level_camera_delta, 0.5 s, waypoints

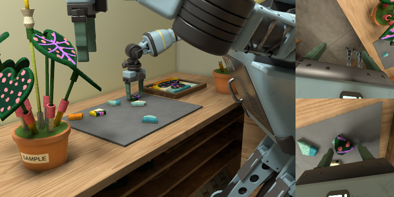R -69 434 1494, -1 100 0, 65 1 76, 75. L -126 97 664, 1 100 1, -4 -1 100, 110. Base. Camera 470, 0 29 96, 100 2 0

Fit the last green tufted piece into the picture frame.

R500509500500500500500 L500501500499500500500 B500500500
